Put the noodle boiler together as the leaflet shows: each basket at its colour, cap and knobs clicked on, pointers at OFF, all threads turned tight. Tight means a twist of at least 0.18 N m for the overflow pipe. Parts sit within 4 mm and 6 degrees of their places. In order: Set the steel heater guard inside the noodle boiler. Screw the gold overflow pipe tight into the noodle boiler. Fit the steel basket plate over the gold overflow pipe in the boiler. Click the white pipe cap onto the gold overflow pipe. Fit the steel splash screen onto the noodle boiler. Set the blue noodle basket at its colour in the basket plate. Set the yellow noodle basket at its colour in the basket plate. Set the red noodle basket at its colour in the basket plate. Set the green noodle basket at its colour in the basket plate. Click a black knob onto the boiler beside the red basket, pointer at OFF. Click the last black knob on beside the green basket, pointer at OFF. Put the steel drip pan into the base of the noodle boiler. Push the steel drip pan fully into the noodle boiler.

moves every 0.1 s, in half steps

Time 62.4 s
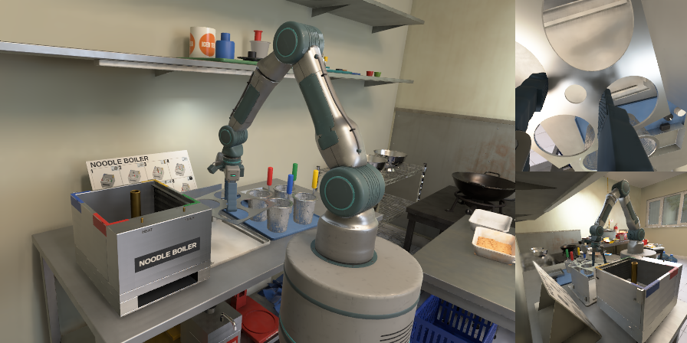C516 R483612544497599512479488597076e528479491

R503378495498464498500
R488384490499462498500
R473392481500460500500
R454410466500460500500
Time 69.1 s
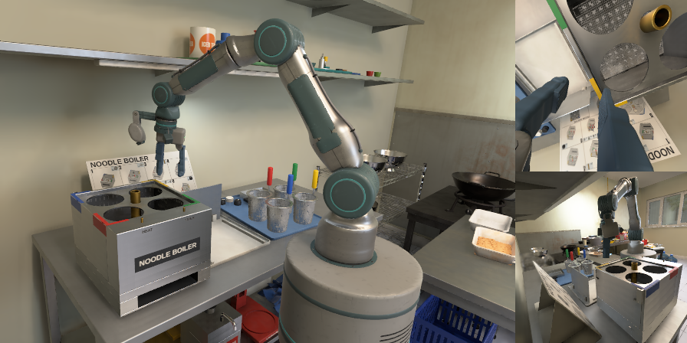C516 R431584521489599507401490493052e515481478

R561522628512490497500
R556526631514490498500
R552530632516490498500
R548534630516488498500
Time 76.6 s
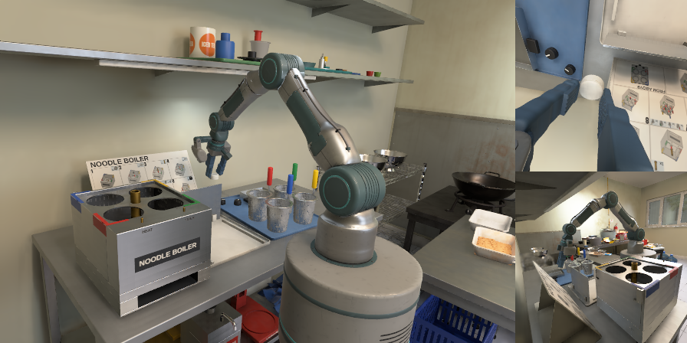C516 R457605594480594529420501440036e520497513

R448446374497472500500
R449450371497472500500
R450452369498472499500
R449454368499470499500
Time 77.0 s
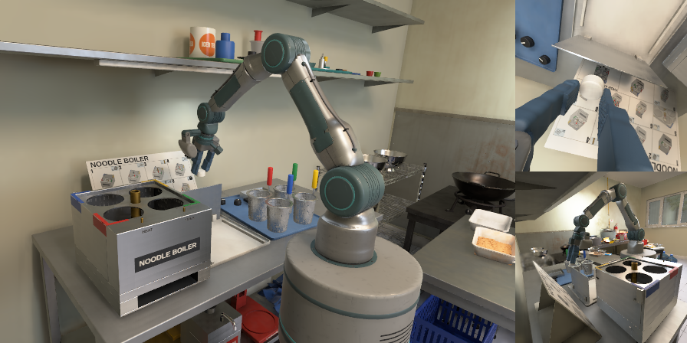C516 R446595568475594524433501426036e521486498

R450456366497470500500
R452458365497472500500
R453458365497472500500
R454458366497472499500
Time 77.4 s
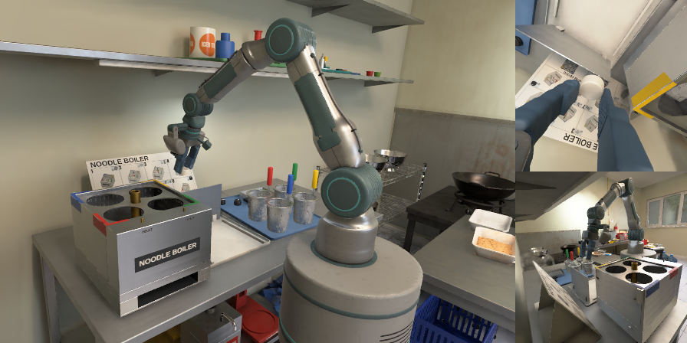C516 R436587541471594519449501414036e522479484

R453458367498472501500
R453460366498474501500
R453462365498476501500
R453468363497478499500
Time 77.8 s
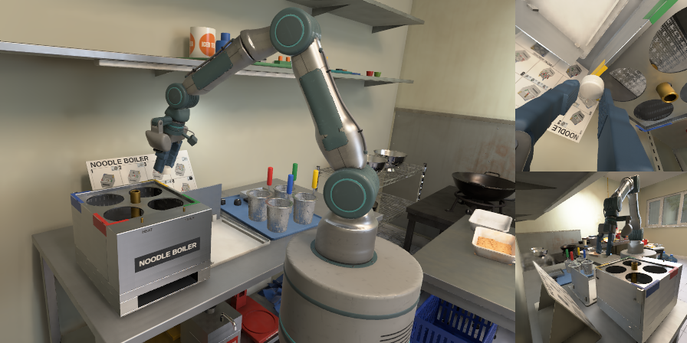C516 R426579513468594513465501406036e524475472

R456472365497480499500
R459480377498484501500
R465490389498486501500
R472506410498490501500
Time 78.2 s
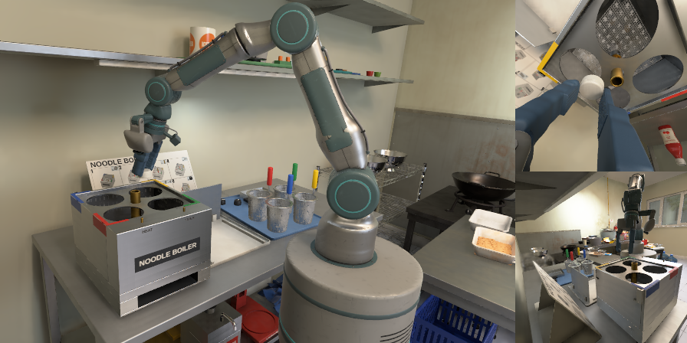C516 R418577489468594510475501403036e522474464

R478518431498492501500
R487518454
R493512471
R499504486
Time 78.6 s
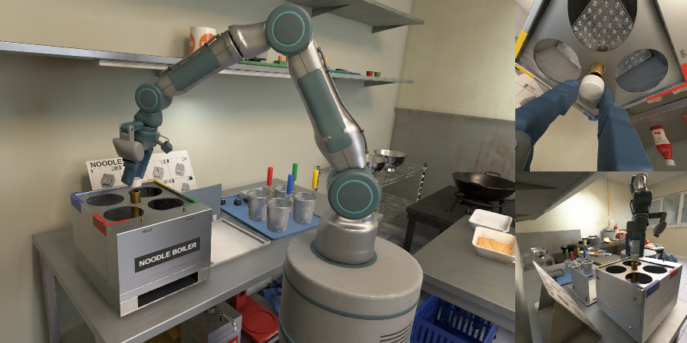C516 R415580481467594508477501403036e519476461

hold
R504498499500498500500
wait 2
R502496500
hold
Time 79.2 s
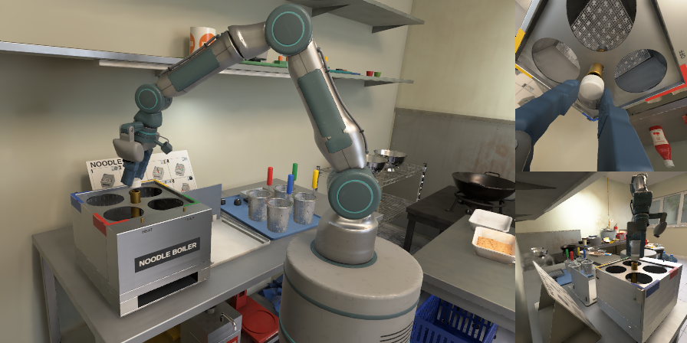C516 R414581480467594508478501402036e519476461

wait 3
R504498499
R506498501
hold
hold
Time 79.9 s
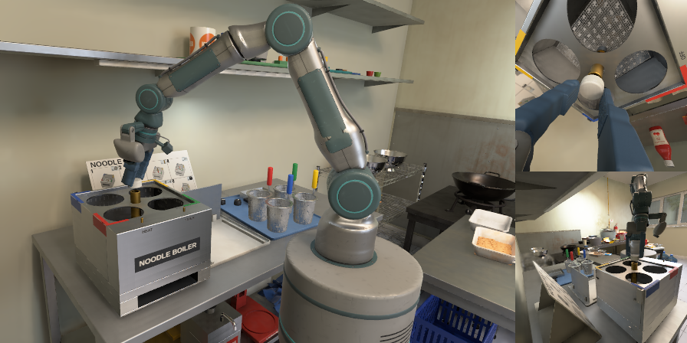C516 R415581481467594508478501402036e519476461

hold
R504504499
R506512501498502502500
R504516501
R504516499
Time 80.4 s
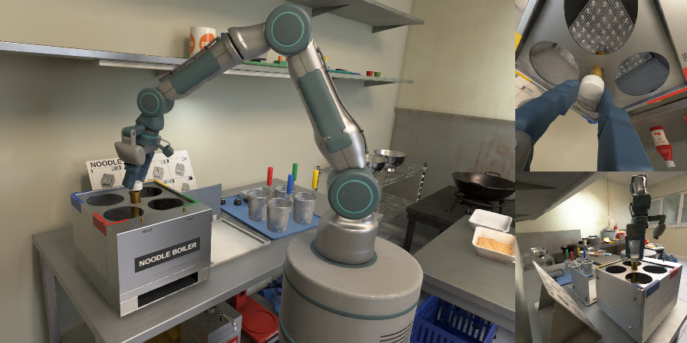C516 R415583481467594508477500403036e519476461

R504514499
R504510499
hold
hold
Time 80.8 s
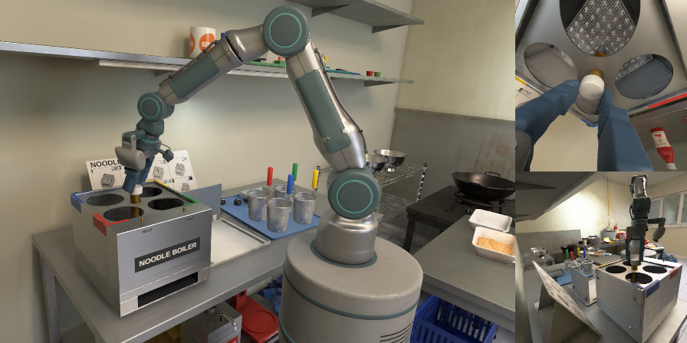C516 R415586481466594508478500403036e518476461

hold
R504500499
R504506499
R504512499
R504516499
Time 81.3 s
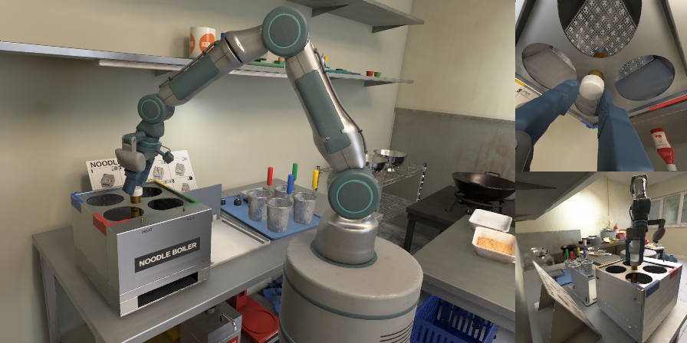C516 R415587481466594508478500403036e517477462

R504514499
R504512499
R504514501
R504512501
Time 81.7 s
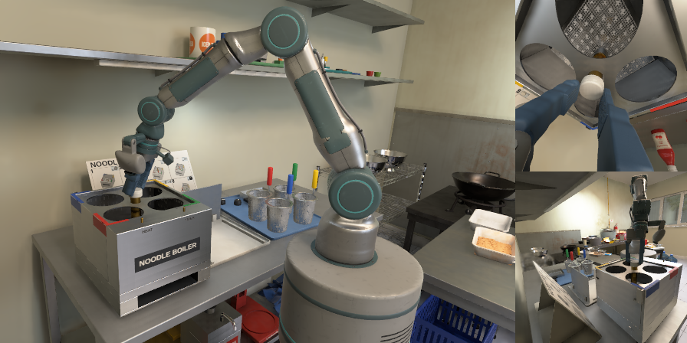C516 R415588481466594508478500403036e516477462

R504508501
R504502501
R504496501
R504490499
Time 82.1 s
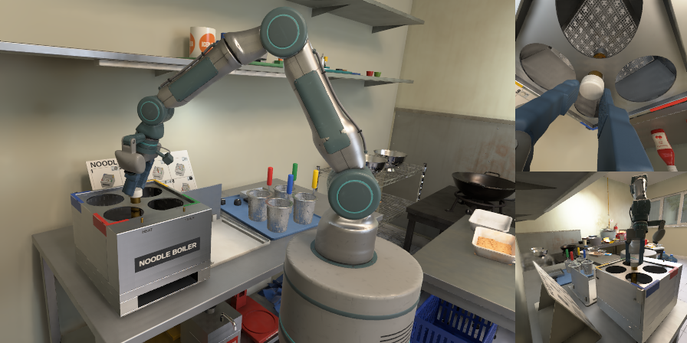C516 R415588481467594507478500403036e516477462

hold
hold
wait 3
R504490501500500500514
hold
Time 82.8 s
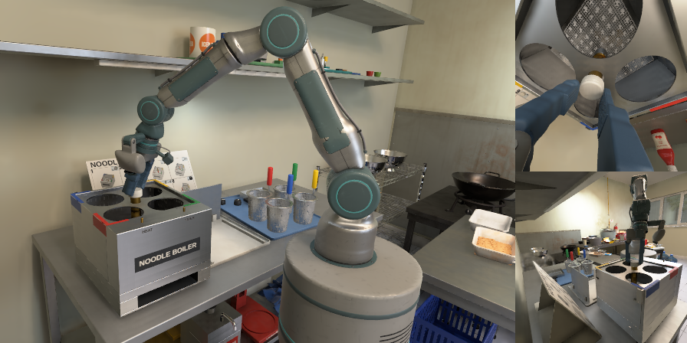C516 R415588481467594507478499403036e517477462

hold
hold
hold
R504498501
R504494499
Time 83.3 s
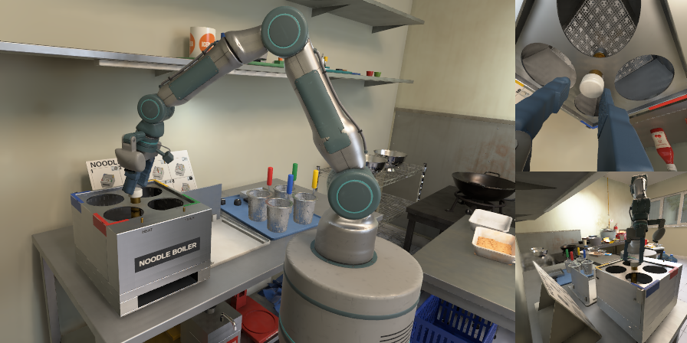C516 R415587481466594507478499403050e517477462

R505490495
R506474492
R511454493
R519446502500502498480
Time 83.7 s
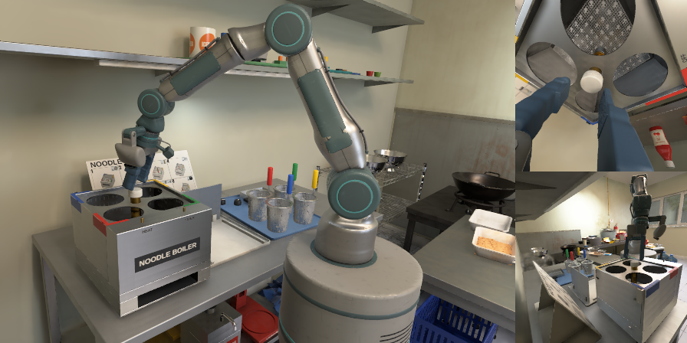C516 R416582480466594507477499403050e520475461

R528454514499508494500
R542472531495516489500
R558490551494528483500
R572510571487542475500
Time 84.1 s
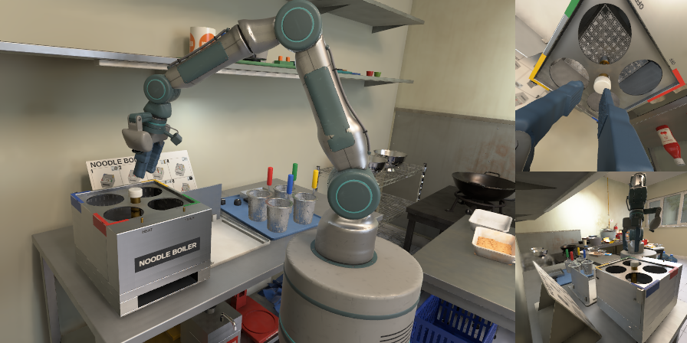C516 R424576486474596508467499406030e525473462

R583526585479558465500
R583534592469570461500
R577536591463576461500
R566534588457578465500
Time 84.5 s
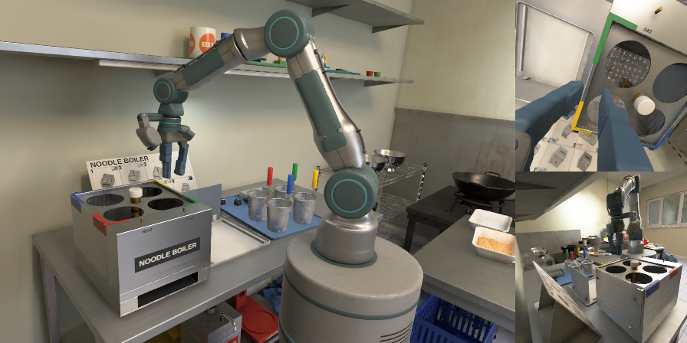C516 R440582504500600493427495432030e519478474

R552528587453578471500
R539524590451578479500
R528520592448578486500
R519520594446578495500
